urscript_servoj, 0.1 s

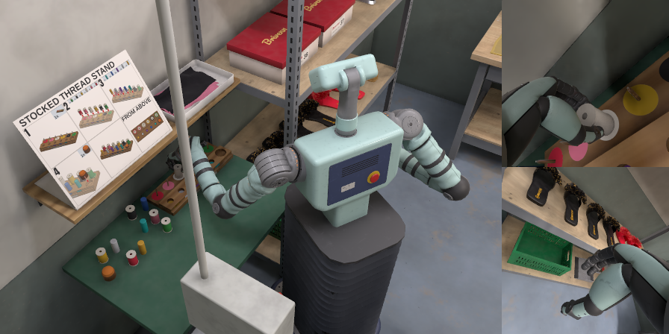R joints -38 30 -5 136 28 -62 34, 223 -299 9, 0 0 -100, 100 1 0, 55, tips 13 5 105, 18 73 105, 3 73 106. L joints 24 25 7 87 31 -92 61, 537 419 64, 0 0 -100, -82 -57 0, 28, tips 13 -18 104, 17 -58 105, 4 -58 106. Torso joints 285. Base. Camera -938 770 1544, 64 -30 -71, -44 -90 -2
servoj([-0.6633, 0.5186, -0.0944, 2.3792, 0.4916, -1.0739, 0.5969]) # right
rq_move(80) # right
set_thumb([0.013, 0.005, 0.105]) # right
set_index([0.018, 0.073, 0.105]) # right
set_middle([0.003, 0.073, 0.106]) # right
servoj([0.4167, 0.4420, 0.1156, 1.5218, 0.5361, -1.6088, 1.0661]) # left
rq_move(166) # left
set_thumb([0.013, -0.018, 0.104]) # left
set_index([0.017, -0.058, 0.105]) # left
set_middle([0.004, -0.058, 0.106]) # left
set_torso([0.285])
set_base([0.000, 0.000, 0.0000])

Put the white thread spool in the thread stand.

rq_move(79) # right
set_index([0.018, 0.074, 0.105]) # right
set_middle([0.003, 0.074, 0.106]) # right
servoj([0.4153, 0.4394, 0.1132, 1.5200, 0.5329, -1.6045, 1.0678]) # left
rq_move(212) # left
set_thumb([0.014, -0.031, 0.102]) # left
set_index([0.017, -0.050, 0.103]) # left
set_middle([0.004, -0.052, 0.104]) # left
set_base([0.000, 0.000, -0.0004])
